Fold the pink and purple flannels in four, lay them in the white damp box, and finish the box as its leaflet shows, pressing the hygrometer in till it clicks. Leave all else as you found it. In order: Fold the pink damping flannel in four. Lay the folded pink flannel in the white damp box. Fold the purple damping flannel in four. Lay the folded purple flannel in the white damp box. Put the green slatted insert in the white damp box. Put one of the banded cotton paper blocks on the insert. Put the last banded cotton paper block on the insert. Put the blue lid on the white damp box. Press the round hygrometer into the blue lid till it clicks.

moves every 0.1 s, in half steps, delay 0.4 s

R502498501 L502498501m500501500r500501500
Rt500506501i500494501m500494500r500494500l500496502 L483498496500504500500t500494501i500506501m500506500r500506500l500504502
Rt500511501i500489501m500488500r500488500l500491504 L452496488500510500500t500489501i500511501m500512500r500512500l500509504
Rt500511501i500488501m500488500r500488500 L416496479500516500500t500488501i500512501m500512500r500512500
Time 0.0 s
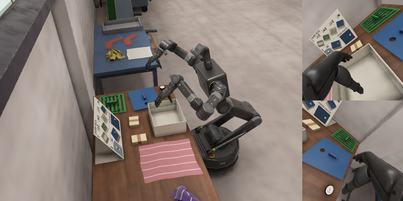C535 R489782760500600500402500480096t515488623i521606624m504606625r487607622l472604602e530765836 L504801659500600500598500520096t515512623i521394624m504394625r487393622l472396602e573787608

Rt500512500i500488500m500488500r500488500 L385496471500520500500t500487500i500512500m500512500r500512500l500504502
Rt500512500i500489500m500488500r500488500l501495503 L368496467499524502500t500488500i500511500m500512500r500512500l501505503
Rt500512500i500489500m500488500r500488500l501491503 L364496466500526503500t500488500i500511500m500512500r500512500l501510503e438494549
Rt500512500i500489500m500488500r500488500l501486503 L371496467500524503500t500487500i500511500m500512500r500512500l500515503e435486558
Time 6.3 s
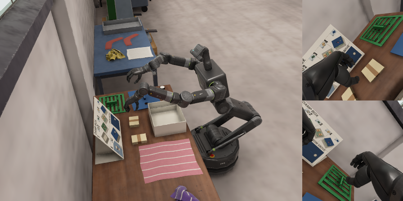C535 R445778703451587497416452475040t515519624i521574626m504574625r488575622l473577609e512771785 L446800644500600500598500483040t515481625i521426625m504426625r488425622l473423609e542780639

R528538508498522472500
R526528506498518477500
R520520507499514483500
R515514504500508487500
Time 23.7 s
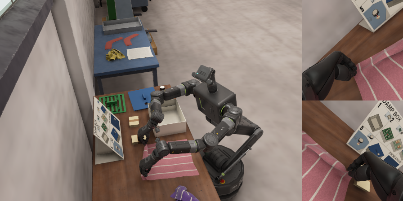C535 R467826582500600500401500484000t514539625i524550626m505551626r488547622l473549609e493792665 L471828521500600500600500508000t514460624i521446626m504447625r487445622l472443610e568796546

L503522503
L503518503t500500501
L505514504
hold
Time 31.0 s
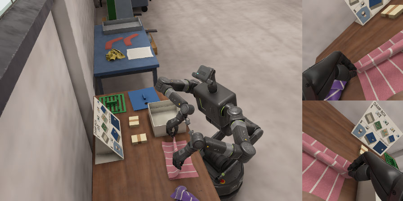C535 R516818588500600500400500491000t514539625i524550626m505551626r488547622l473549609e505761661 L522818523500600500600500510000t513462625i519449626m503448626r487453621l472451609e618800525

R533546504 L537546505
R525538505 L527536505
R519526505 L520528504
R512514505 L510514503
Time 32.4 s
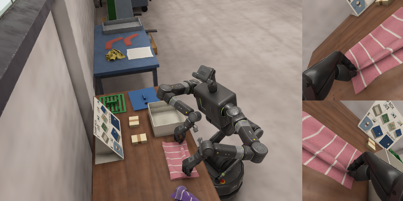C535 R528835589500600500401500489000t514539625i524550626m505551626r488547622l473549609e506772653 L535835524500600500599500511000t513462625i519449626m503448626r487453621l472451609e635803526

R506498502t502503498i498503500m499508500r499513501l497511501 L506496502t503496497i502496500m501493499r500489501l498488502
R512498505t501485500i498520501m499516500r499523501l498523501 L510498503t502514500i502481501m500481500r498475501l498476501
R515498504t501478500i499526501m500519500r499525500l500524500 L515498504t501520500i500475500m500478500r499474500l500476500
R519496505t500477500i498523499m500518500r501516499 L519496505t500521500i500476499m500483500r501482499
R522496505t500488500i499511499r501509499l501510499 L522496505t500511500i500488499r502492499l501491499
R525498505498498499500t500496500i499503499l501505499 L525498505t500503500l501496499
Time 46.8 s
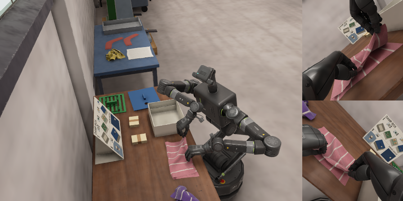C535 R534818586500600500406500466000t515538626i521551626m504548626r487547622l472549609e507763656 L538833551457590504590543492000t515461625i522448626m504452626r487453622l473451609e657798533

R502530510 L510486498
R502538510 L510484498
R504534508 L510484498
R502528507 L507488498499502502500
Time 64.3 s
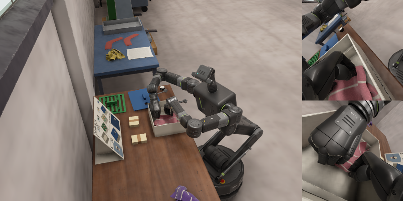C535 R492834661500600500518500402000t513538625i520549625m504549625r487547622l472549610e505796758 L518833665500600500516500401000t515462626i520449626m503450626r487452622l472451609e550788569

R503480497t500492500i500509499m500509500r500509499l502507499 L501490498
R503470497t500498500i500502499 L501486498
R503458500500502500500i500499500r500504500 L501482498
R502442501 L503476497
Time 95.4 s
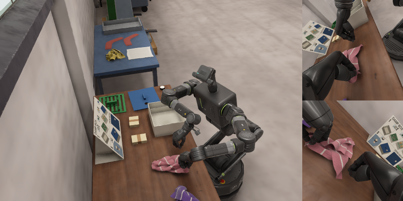C535 R525823566500600500404500471000t512541624i522548625m504551625r488551622l473553609e513776644 L535823526500600499553499415000t513461625i517449626m504450625r487453622l472451609e617780527

R500450503e520480501 L500448503e487480512
R500456503e520480501 L500454503e487478512
R499458502e520478501 L499456502e487476512
R500458500e520476501 L500458503e487474512
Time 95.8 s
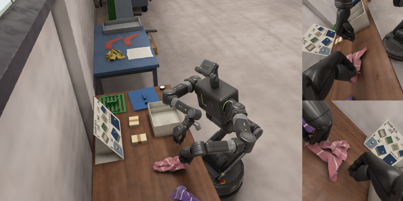C535 R526812566500600500404500471000t512541624i522548625m504551625r488551622l473553609e515775645 L535811526499600499553500415000t513461625i517449626m504450625r487453622l472451609e616780528

R500460503e520478501 L500458503e487474512
R500456503e520480501 L500456503e484474516
R500456503e521480500 L500454503e483474517
R500458503e523482498 L500456503e480476517
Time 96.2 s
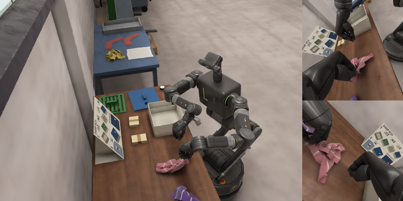C535 R526803566500600500404500471000t512541624i522548625m504551625r488551622l473553609e519770645 L535803526499600499553500415000t513461625i517449626m504450625r487453622l472451609e614775530

R500464503e523488498 L499464502500500497500e480478517
R499476502501500498500e522500495 L499476502e481488516
Re518516494 L497492503e484506513
L500498503e489510507
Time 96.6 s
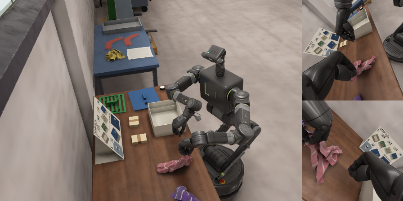C535 R526795566500600500404500471000t512541624i522548625m504551625r488551622l473553609e522767646 L535795526499600499553500415000t513461625i517449626m504450625r487453622l472451609e612771533

L500498503500500500500
hold
R502496504
hold
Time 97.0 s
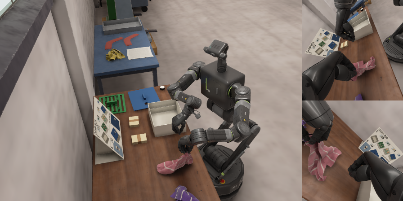C535 R525792566501600501404501471000t512541624i522548625m504551625r488551622l473553609e525766645 L535792526500600499553499415000t513461625i517449626m504450625r487453622l472451609e608769536

hold
hold
R501496514493500499500 L502472507500498500500
R502496525487498497500t501498500i501507501m500504500r499505501l499505501e470514527 L500446513
R502498538480498493500t500484501i501520503m500516501r499514501l498512501e454514542 L496420520500496500500
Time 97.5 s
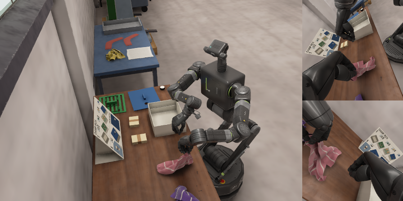C535 R525792566500600501404501471000t512541624i522548625m504551625r488551622l473553609e526767645 L535792526500600499553499415000t513461625i517449626m504450625r487453622l472451609e608770536

R504498545475498492500t501473501i502529502m500526501r500525501l499525500e446512554 L495404525500496500500
R504498548474498491500t501474500i501527501m500520500r501519499l499522500e447512560 L496394523500496500500
R506500549474498491500t501484499i499519498m500514499r501511499l501515499e450510562 L499394523500496500500e484434507
R505500546474498491500t501494499i498508497r500508499l501507499e453508565 L496394523500496500500e487426512
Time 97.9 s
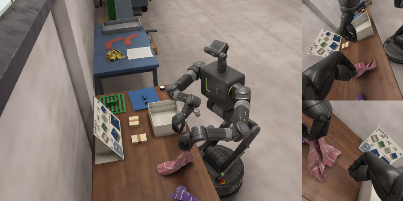C535 R526792568502600495405500470000t513540624i522550625m504553625r487553622l472555610e523769648 L534785527500600500554499416000t513461625i517449626m504450626r487453622l472451609e607768536

R505500546474498491500i498502498e457504566 L498394521499494502500e488422514
R504500548475498492500t501500500r500504500e460506569 L496394523e480424520
R504500548475498492500e468520569 L498394524500496500500
R504502548474498491500e476530566 L497396526500496500500
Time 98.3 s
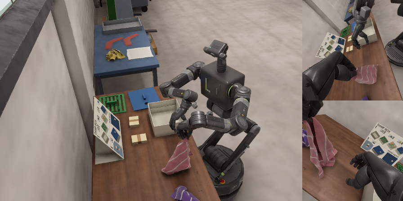C535 R526792577508597476405500469050t514514624i523580627m504577625r488575622l471579610e511771660 L533765531501600500557499418000t513461625i517449626m504450626r487453622l472451609e603757537

R504502545474498491500t500501501i500499500 L496400523500494500500
R505500538478498492500 L497420519e482428540
R504498527484498494500 L498442514500498500500e493440533
R503498515491498498500 L502464507e498460524
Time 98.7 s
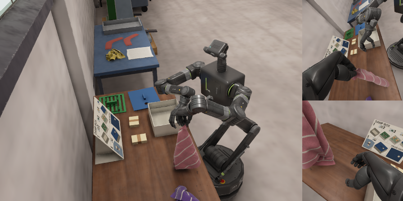C535 R528793585514590459405500468051t515513624i521580625m504579625r488580622l472582609e503773674 L533744535500600500559500420000t513461625i517449626m504450626r487453622l472451609e599742541

R502500510 L502480504e499478517
L500492503
L499492504
hold
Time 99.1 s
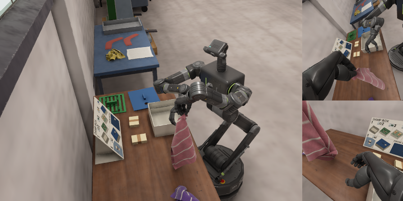C535 R528793592519583447406500466050t515514625i521579625m504579625r488580622l472582609e500780686 L532729538500600500561500421000t513461625i517449626m504450626r487453622l472451609e595727548

hold
hold
hold
hold
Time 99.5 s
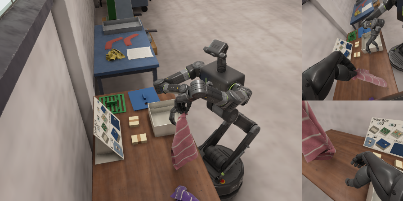C535 R529793592519583447406500466050t515514625i521579625m504579625r488580622l472582609e500780687 L532727538500600500561500421000t513461625i517449626m504450626r487453622l472451609e595724551

L502498504
hold
hold
hold
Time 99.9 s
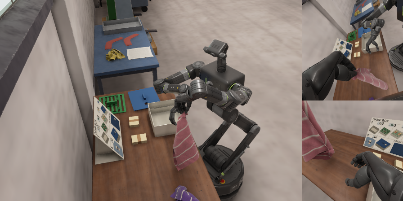C535 R529793592519583447406500466050t515514625i521579625m504579625r488580622l472582609e500780687 L532727538500600500561500421000t513461625i517449626m504450626r487453622l472451609e595724551

hold
hold
hold
hold
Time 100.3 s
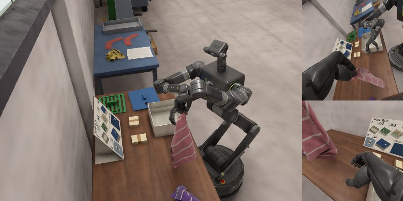C535 R529793592519583447406500466050t515514625i521579625m504579625r488580622l472582609e500780687 L532727539500600500561500421000t513461625i517449626m504450626r487453622l472451609e595724551

hold
hold
hold
hold
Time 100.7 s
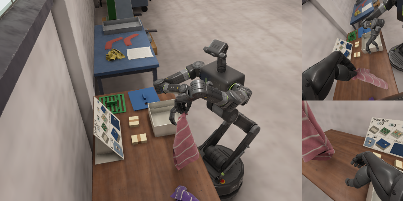C535 R529793592519583447406500466050t515514625i521579625m504579625r488580622l472582609e500780687 L532727539500600500561500421000t513461625i517449626m504450626r487453622l472451609e595724551

hold
hold
hold
hold
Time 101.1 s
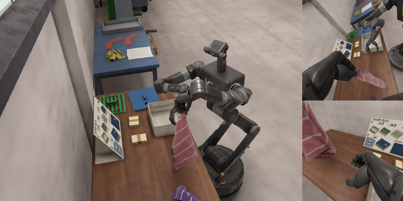C535 R529793592519583447406500466050t515514625i521579625m504579625r488580622l472582609e500780687 L532727539500600500561500421000t513461625i517449626m504450626r487453622l472451609e595724551

hold
hold
hold
hold
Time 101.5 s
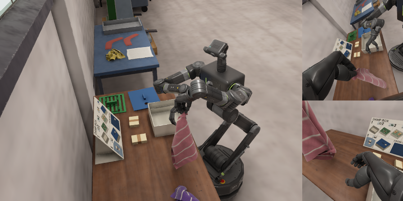C535 R529793592519583447406500466050t515514625i521579625m504579625r488580622l472582609e500780687 L532727539500600500561500421000t513461625i517449626m504450626r487453622l472451609e595724551

hold
hold
hold
hold
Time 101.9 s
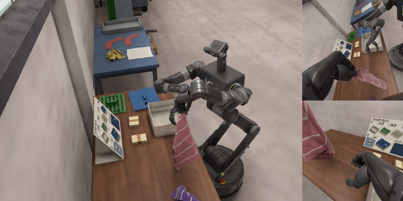C535 R529793592519583447406500466050t515514625i521579625m504579625r488580622l472582609e500780687 L532727539500600500561500421000t513461625i517449626m504450626r487453622l472451609e595724551

hold
hold
hold
hold
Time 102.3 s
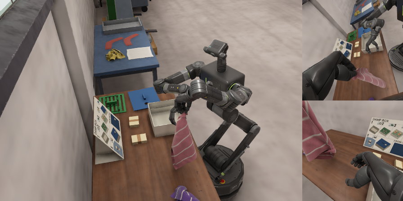C535 R529793592519583447406500466050t515514625i521579625m504579625r488580622l472582609e500780687 L532727539500600500561500421000t513461625i517449626m504450626r487453622l472451609e595724551

hold
hold
hold
hold
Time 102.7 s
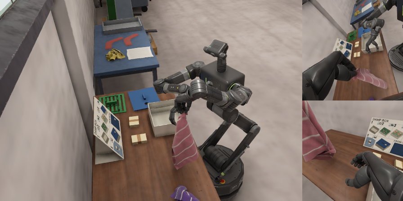C535 R529793592519583447406500466050t515514625i521579625m504579625r488580622l472582609e500780687 L532727539500600500561500421000t513461625i517449626m504450626r487453622l472451609e595724551

hold
hold
hold
hold
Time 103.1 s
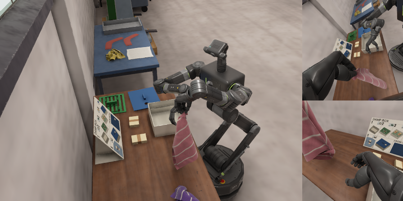C535 R529793592519583447406500466050t515514625i521579625m504579625r488580622l472582609e500780687 L532727539500600500561500421000t513461625i517449626m504450626r487453622l472451609e595724551

hold
hold
hold
hold
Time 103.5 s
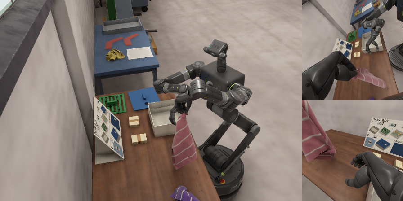C535 R529793592519583447406500466050t515514625i521579625m504579625r488580622l472582609e500780687 L532727539500600500561500421000t513461625i517449626m504450626r487453622l472451609e595724551

hold
hold
hold
hold
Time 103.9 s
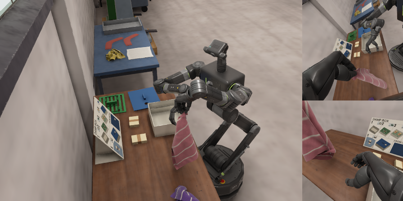C535 R529793592519583447406500466050t515514625i521579625m504579625r488580622l472582609e500780687 L532727539500600500561500421000t513461625i517449626m504450626r487453622l472451609e595724551

hold
hold
hold
R494492479491504498500
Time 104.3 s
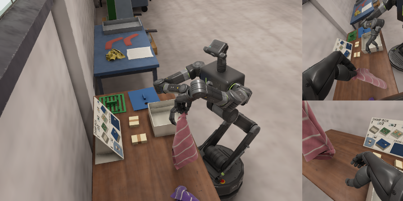C535 R529793592519583447406500466050t515514625i521579625m504579625r488580622l472582609e500780687 L532727539500600500561500421000t513461625i517449626m504450626r487453622l472451609e595724551

R486486454483508496500
R480482428477512493500
R474480413471516491500
R475480408470516493500e523514451
R478482414472514492500
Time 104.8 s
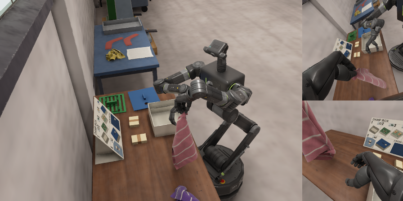C535 R528792589519580444405499468050t515514625i521579625m504579625r488580622l472582609e501782685 L532727539500600500561500421000t513461625i517449626m504450626r487453622l472451609e595724551

R488488427480510496500
R498496441488506498500
R506500450
R509502455
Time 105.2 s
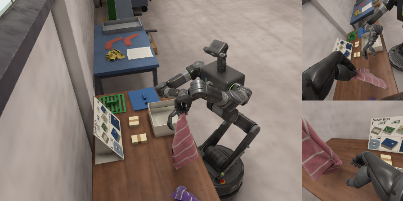C535 R523789573517569430403500476050t515514625i521579625m504579625r488580622l472582609e504784678 L532728538500600500561500421000t513461625i517449626m504450626r487453622l472451609e595724551

R509504458e518490466
R509504461e514478470
R509502468e509474476
R507500477e505476481
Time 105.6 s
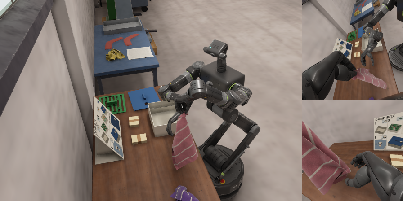C535 R522788558515562423402500480050t515514625i521579625m504579625r488580622l472582609e511785667 L532727539500600500561500421000t513461625i517449626m504450626r487453622l472451609e595724551

R505500488e501482490
R500498497e498484496
Re498488499
R500498503
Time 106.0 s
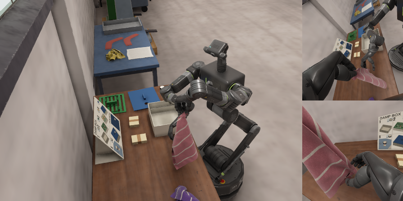C535 R524789550515562423402500481050t515514625i521579625m504579625r488580622l472582609e513781662 L532727538500600500561500421000t513461625i517449626m504450626r487453622l472451609e595724551

hold
hold
hold
hold
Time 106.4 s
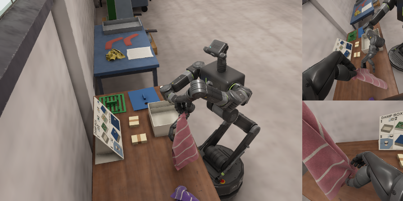C535 R524789548515562423402500481050t515514625i521579625m504579625r488580622l472582609e512778661 L532727539500600500561500421000t513461625i517449626m504450626r487453622l472451609e595724551

hold
hold
hold
hold
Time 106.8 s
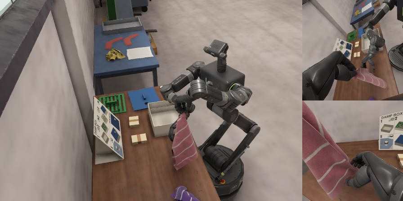C535 R524789548515562423402500481050t515514625i521579625m504579625r488580622l472582609e512778661 L532727538500600500561500421000t513461625i517449626m504450626r487453622l472451609e595724551

hold
hold
hold
hold
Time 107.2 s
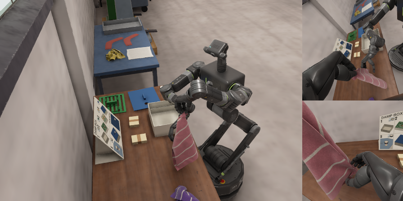C535 R524789548515562423402500481050t515514625i521579625m504579625r488580622l472582609e512778661 L532727538500600500561500421000t513461625i517449626m504450626r487453622l472451609e595724551

hold
hold
hold
hold
hold
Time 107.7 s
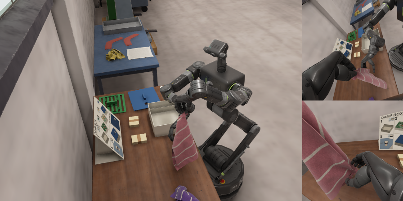C535 R524789548515562423402500481050t515514625i521579625m504579625r488580622l472582609e512778661 L532727538500600500561500421000t513461625i517449626m504450626r487453622l472451609e595724551

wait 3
Rt500501500i500499500m500499500r500499500
Rt500505500i500495500m500495500r500495500l501496500
hold
Rt500505500i500495500m500495500r500495500l500496500
Rt500505500i500495500m500495500r500495500l500496500
Rt500505500i500495500m500495500r500495500l500496500
Rt500505500i500495500m500495500r500495500l500496500
Rt500506500i500495500m500495500r500495500l500496500
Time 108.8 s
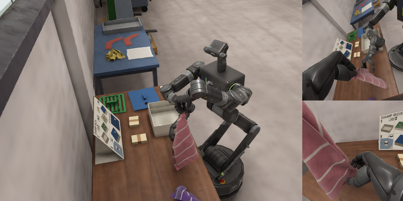C535 R524789548515562423402500481042t515518625i521575625m504575625r488576622l473578609e512778661 L532727538500600500561500421000t513461625i517449626m504450626r487453622l472451609e595724551

Rt500506500i500495500m500495500r500495500l500496500
Rt500506500i500495500m500495500r500495500l500495500
Rt500506500i500495500m500495500r500495500l500495500
Rt500506500i500495500m500495500r500495500l500495500
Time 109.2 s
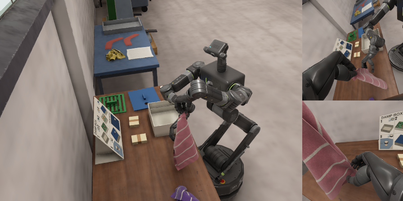C535 R524789548515562423402500481030t515524625i521569625m504569625r488570622l472574609e512778661 L532727538500600500561500421000t513461625i517449626m504450626r487453622l472451609e595724551

Rt500506500i500494500m500495500r500495500l500495500
Rt500506500i500494500m500495500r500495500l500494500
Rt500506500i500494500m500495500r500495500l500494500
Rt500506500i500494500m500495500r500495500l500494500
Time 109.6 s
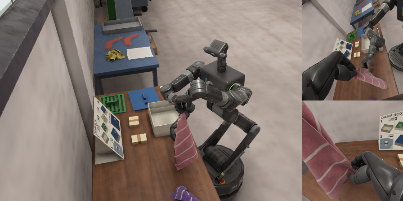C535 R524789548515562423402500481015t515532625i521562626m504562625r488562622l472567609e512778661 L532727538500600500561500421000t513461625i517449626m504450626r487453622l472451609e595724551

Rt500506500i500494500m500495500r500495500l500494500
Rt500507499i500494499m500494499r500494500l500494500
Rt500507499i499492498m500494500r500494500l500494500
Rt500507499i499493498m500495500r500494500l501494500
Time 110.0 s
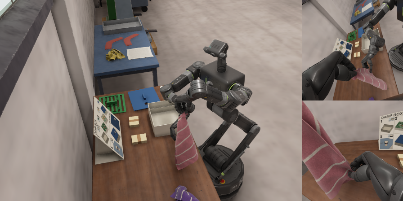C535 R524789548515562423402500481003t515538625i521556626m504556626r488557622l472561610e512778661 L532727538500600500561500421000t513461625i517449626m504450626r487453622l472451609e595724551

Rt500506498i499495498m500499499l501495500
Rt501516495i499489496m501495498
Rt503525491i498486494m501493496
Rt503529490i498485494m501492497
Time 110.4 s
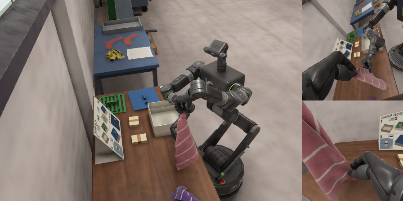C535 R524789548515562423402500481000t514540626i522553626m504550626r487549622l472552610e512778661 L532727538500600500561500421000t513461625i517449626m504450626r487453622l472451609e595724551

hold
hold
R500496506 L502498504
R501484517507500501500e490470502 L504504501
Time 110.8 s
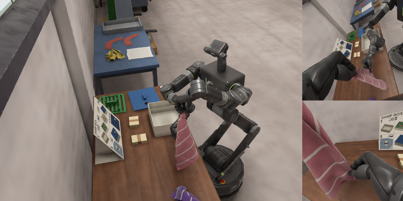C535 R524789548515562423402500481000t514540626i521550625m504550626r488547622l473549610e512778661 L532727538500600500561500421000t513461625i517449626m504450626r487453622l472451609e595724551

R503472531519500503500e483440504 L507510495500498500500
R504456548527500505500e485424503 L509514492
R506448558535500506500 L512518489
R507444563539500507500 L513520488
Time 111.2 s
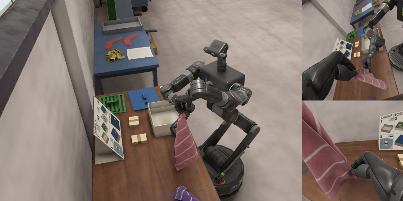C535 R524789549515563424402500481000t513541626i520551626m504550627r488547622l473549610e512777662 L532728538500600500561500421000t513461625i517449626m504450626r487453622l472451609e595724550

R507444563540500508500 L512522486
R508442562540498508500 L510524488
R508438559539498507500e511414496 L511524491499500502500
R509434555539498507500e517394501 L512524492
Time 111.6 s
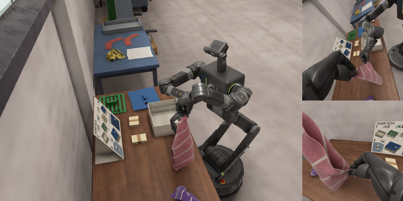C535 R525781558512577437402500481000t513541626i520551626m504550627r488547622l473549610e509765662 L533731536500600500562500422000t513461625i517449626m504450626r487453622l472451609e597727548

R510430553540498508500e527382505 L511524493500502500500
R512430552540498508500e536386507 L512524495
R510432550540498508500e545394506 L511526493500502500500
R510430547539498507500e553400505 L511524493
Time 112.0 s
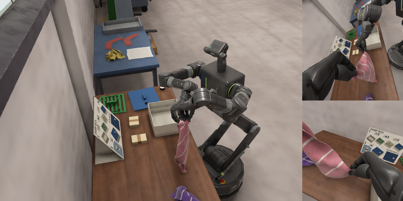C535 R526771571508592461402500481000t513541626i520551626m504550627r488547622l473549610e510751662 L535737533500600500562500422000t513461625i517449626m504450626r487453622l472451609e601731544

R511434546536498507500t504527490e556410505 L510524495500502500500
R509448539532498506500e551430504 L507518498
R507462529525498505500e545448499 L506512500
R502478520516500503500e531468500 L504508501
